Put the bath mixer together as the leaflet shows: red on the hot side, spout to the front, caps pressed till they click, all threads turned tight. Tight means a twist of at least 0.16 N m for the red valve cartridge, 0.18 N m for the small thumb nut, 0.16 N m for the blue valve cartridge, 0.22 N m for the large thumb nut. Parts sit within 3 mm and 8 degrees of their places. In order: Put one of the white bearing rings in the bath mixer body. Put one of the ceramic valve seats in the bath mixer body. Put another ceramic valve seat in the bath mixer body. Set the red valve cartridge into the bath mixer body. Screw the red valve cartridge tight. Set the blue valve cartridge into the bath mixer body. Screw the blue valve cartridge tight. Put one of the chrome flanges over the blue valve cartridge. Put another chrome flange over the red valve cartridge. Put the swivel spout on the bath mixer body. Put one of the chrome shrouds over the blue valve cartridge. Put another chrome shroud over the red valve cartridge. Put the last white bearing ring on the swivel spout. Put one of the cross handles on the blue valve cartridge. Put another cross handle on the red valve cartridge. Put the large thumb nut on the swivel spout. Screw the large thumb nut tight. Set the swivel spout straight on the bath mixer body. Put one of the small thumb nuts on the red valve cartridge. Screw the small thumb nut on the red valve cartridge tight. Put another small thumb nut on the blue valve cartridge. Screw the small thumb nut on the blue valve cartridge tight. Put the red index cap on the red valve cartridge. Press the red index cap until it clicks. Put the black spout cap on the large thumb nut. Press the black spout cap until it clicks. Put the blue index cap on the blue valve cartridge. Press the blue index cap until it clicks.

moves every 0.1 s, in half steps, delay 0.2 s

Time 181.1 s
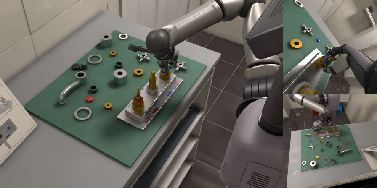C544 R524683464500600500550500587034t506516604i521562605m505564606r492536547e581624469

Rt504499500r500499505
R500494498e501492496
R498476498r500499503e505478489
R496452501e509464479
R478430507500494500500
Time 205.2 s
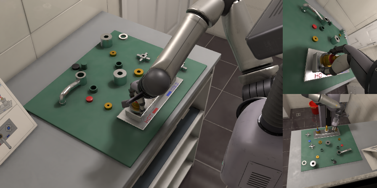C544 R501688429500600500466500594048t513510604i520570605m505570605r492536547e558612454

Rt500497500i500504500m500503500
Rt500496500i500504500m500504500
Rt500494500i500504500m500504500r500499504
Rt500496500r500498505
Rr500498505
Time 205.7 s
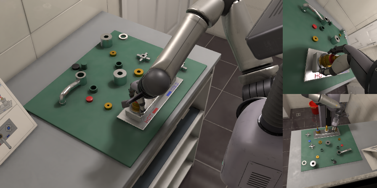C544 R501688429500600500466500594056t512506605i520575606m505574605r492536547e558612454

Rr500499505
R500496498
R498476498
R496450499
R484422509
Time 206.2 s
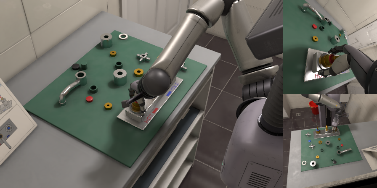C544 R501688429500600500465500594061t512503605i520576606m505576605r492533555e559611454

R468408523e528486502
R443422542e509498504
R421450558500502500500e485510503
R406486569e463518500
R400510571e449526497
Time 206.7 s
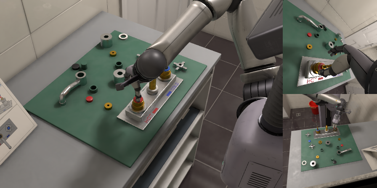C544 R493672435500600500466500594061t512503605i520576606m505576605r492534555e562610454

R399522573500502502500e444530495
R399526575502502502500e438536492
R401528576502504502500e435540487
R401528574e432544482
R402528570e429550480
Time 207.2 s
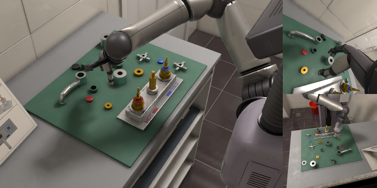C544 R473674449500600499467501595061t512503605i520576606m505576605r492534555e550616453

R409528565502502502500e432554476
R429532551
R451534534
R474524517
hold
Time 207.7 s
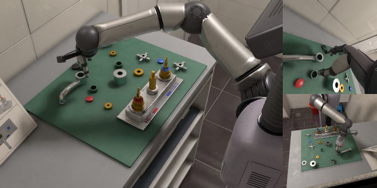C544 R454681464500600500469501595061t512503605i520576606m505576605r492534555e536627448

R498502500
hold
R501500496500500500500
hold
hold
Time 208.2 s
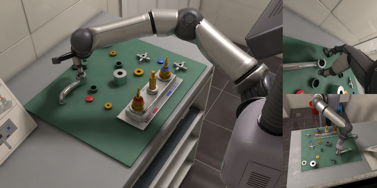C544 R452684466500600500469500595061t512503605i520576606m505576605r492534555e535628448

hold
hold
hold
R502496498
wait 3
R502512498t500502500i500497500m500497500
R502526498500498500500t500504500i499499500m500498500
R502540498t500502500i500498500m500498500
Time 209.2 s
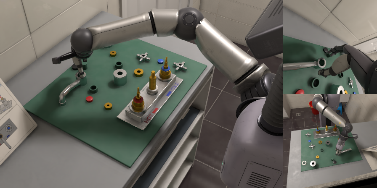C544 R452683466500600500469500595061t512503605i520576606m505576605r492534555e535628448

R502540498t500505500i500498500m500498500
R500532498t500499500i500499500m500499500
R500522498t500499500
R500512498
hold
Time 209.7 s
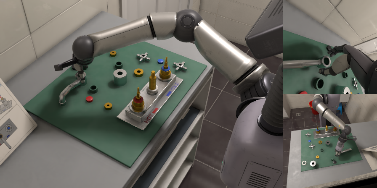C544 R452692466500600500468500595055t512506605i520573606m505573605r492534555e534631448

hold
hold
Rt500504500i500497500m500496500
Rt500512500i500489500m500488500
Ri500489500m500488500
Rt500511500i500489500m500488500
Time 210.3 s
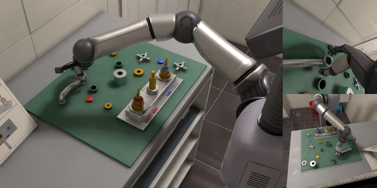C544 R452692466500600500468500595048t512509605i520570606m505569605r492534555e534631448

Rt500509500m500495500
Rt500503500i500494500m500500499
Rt501504499i500497499m500496499
Rt502516496i499491498m500490497r500501498
Rt502521494i499489497m500488496r500500497
hold
Rt502522493i498488497m500487496r500500498
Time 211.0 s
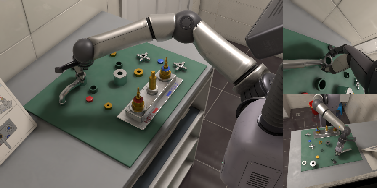C544 R452692466500600500468500595029t513518604i520559605m505560605r492534553e534631448

R500490498r500500498
R500482498r500500498
R500468498
R503456497t501522494m499489496r500500498e506488501
R503448497
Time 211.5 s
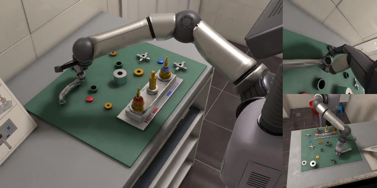C544 R452690466500600500468500595028t513518604i520559605m506559605r492534550e535630448

R502448498t501524493m499488496r500501498
R500462498t502526492i499488497
Rt502527491i499487496m500488496
Rr500501499
Rt501525492i498488496
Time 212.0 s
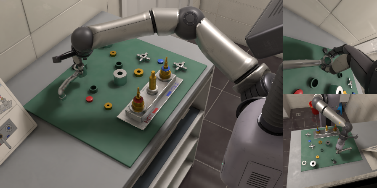C544 R452682466500600500468500595028t513518604i521558605m504558605r492535548e536627448

hold
R505494497500498500500t501523493i498489497m501489497r499501499
R520480492500486502500
R542462487497470503500
R572442480496450507500m500489497e608458568
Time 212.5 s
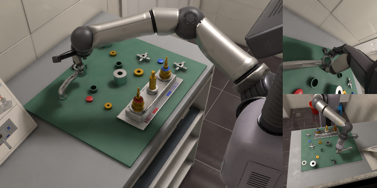C544 R454681465500600500464500593028t512518604i520558605m505559605r491536547e537627449

R595430472494434507500t502522494i498490498m499490497e638466581
R608424465492422508500e656486583
R611422464490418506500t502521494e655508574
R613424462490416506500t502520494e647532564
R613428462491414504500t502519495i499491497m501491497
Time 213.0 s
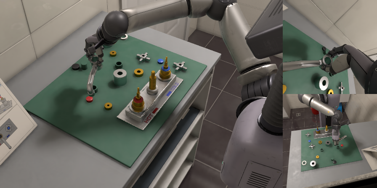C544 R472668460496600495427500568028t512518604i520558606m504559605r491536547e565621464

R618446461489410504500
R624466461487406501500
R624484461486404499500t501522494i498490497m500490497
R620496462486408497500t502524493i498489497m499489497
R598506467488424497500t502526492i498488497
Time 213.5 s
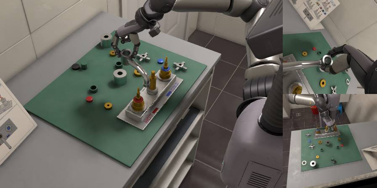C544 R500658451501599485400501501028t512517604i520558605m506558605r491536547e591634473

R573512476490442498500
R540510487495466497500
R518506494t503524493
Rt503523493i498489497
hold
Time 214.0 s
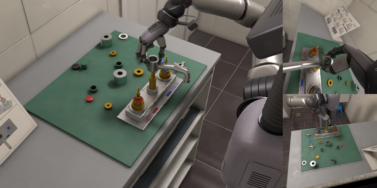C544 R512660447507598482405501469028t512518604i520558605m505559605r491536547e599643475

R500498498t503522494i498490497m501490497
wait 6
R498500498
hold
hold
hold
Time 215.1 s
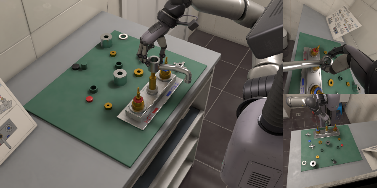C544 R512660447508598482405502469028t513517605i520558605m506558605r491536547e599643475

R500508498497502497500
R498520500495506497500
R498532500
R498538498
R500534498t502522494m499491498
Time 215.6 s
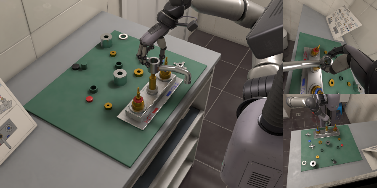C544 R512662447508598480404502471028t513517605i520558605m506558605r491536547e599645475

R500526498
R500520498
R500516498
R500510498
R500504498
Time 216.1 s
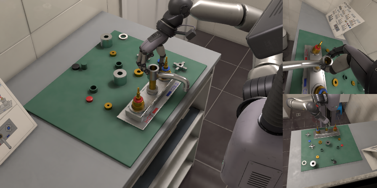C544 R512669447508597479404502471028t513517605i520558605m504558605r491536547e600648475

hold
hold
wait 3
R498522498496498499500
R498542498492496498500
R500552500493496496500
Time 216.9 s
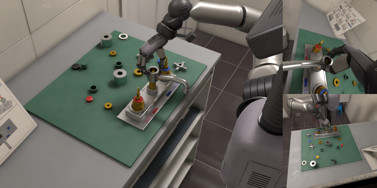C544 R512671447508597479404502471028t513517605i520558605m504558605r491536547e601648475

R500544500495496497500t501521494m501491498
R500526498
hold
hold
hold
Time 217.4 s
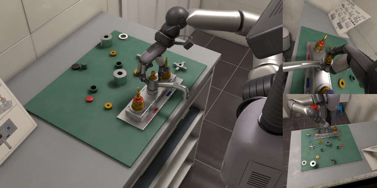C544 R512679447510596475405502469029t512518604i520558605m505559605r491536547e602651475

Rt502516496i499492498m500493498
Rt500505499i500497499m500497499
Rt500499500i500501500m500501500
Rt500498500i500502500m500502500
Rt500497500i499504500m500503500
